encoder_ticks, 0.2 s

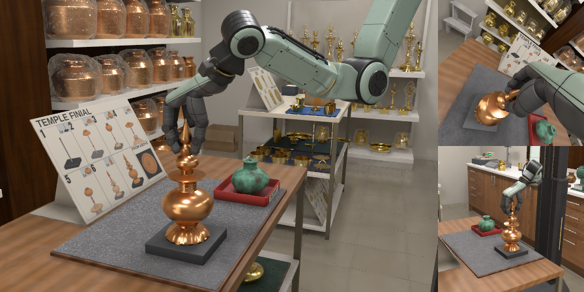R joints -49 21 93 -34 -95 57, 539 365 246, 1 1 -100, 95 -30 0, 19, tips 15 36 148, 31 73 150, 8 75 150, -13 52 67. Torso joints 824. Camera 204 1152 476, 30 -92 -26, -95 -32 1
1494,2284,3108,1666,962,2702,19,15,36,148,31,73,150,8,75,150,-13,52,67,824

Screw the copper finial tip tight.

1474,2351,3003,1611,850,2914,4,23,48,145,29,67,148,7,66,147,-13,52,67,824
